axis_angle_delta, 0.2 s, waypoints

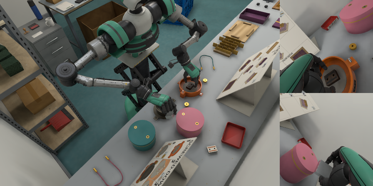R 492 -282 991, 59 -8 -80, 76 38 53, 19, tips 15 23 124, 15 70 125, 6 45 63, -10 43 56, -22 42 51. L 420 10 897, 0 -1 -100, -100 0 0, 32, tips 15 -15 124, 15 -79 126, 6 -44 74, -10 -40 66, -21 -39 60. Base. Camera 798 -669 1778, -51 38 -77, 72 68 -13

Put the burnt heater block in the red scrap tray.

right position: 0.0 0.0 0.0; gripper: 0.4; thumb: 0.2 2.0 -0.5; index: 0.3 -1.9 -0.5; middle: 0.0 0.0 0.1; ring: 0.0 0.0 0.0; little: 0.0 0.0 0.0
left position: 0.1 -0.1 -0.5; rotation: 0.01 0.02 1.00 0.5; gripper: 2.5; thumb: 0.0 -0.5 0.0; index: 0.0 0.5 0.0; middle: 0.0 0.0 0.0; ring: 0.0 0.0 0.0; little: 0.0 0.0 -0.1
